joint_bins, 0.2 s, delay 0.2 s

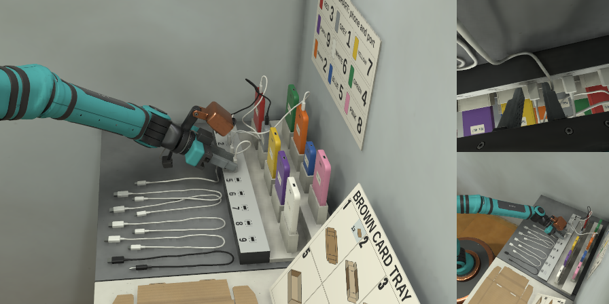R joints -11 12 114 -86 39 111, 848 14 54, 71 -49 -50, 57 82 -1, 29. Base. Camera -72 -940 976, 57 60 -56, 74 -67 3

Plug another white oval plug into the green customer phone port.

124 122 129 154 129 107 65 128 128 128
